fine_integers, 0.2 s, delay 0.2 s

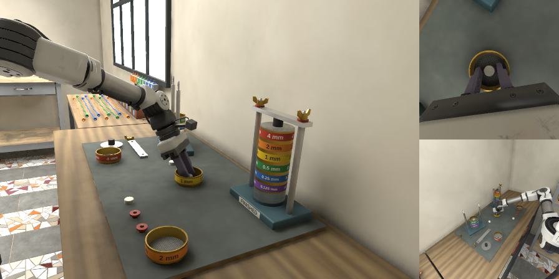R 818 -124 900, 42 -20 -88, -44 -90 0, 33. Base. Camera 698 -916 1264, 21 93 -30, 98 -20 5
81803,-12418,90002,28755,-6633,7119,3300,0,0,0

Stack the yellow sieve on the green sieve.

81803,-12419,91037,28754,-6628,7120,3784,2,0,0
